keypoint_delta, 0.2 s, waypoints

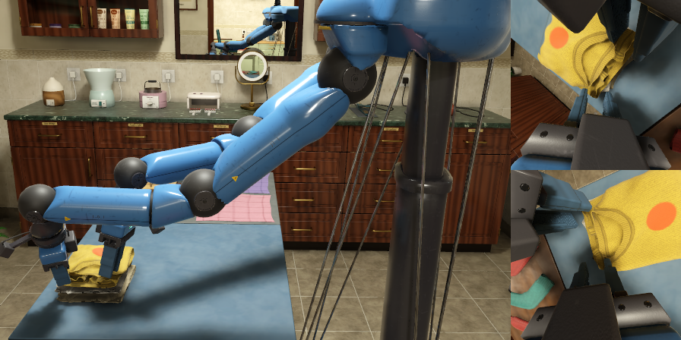R -318 557 1027, -25 96 -11, 10 13 99, 31. L -421 566 1017, -3 91 42, 34 41 -85, 31. Base. Camera 644, 1 30 95, 100 -2 0

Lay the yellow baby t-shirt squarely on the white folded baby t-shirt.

R500493500 L501493500500501500500501500 B500500500
